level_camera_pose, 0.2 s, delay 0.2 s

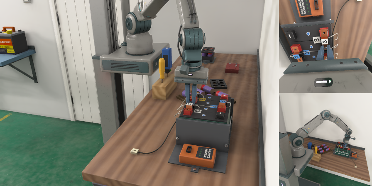R 163 433 905, -1 100 -1, -94 0 35, 9. Base. Camera 583, -2 40 92, 100 6 0
R541608476499600499406500535009 B500500500

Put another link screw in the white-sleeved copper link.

R541608476499600499406500535020
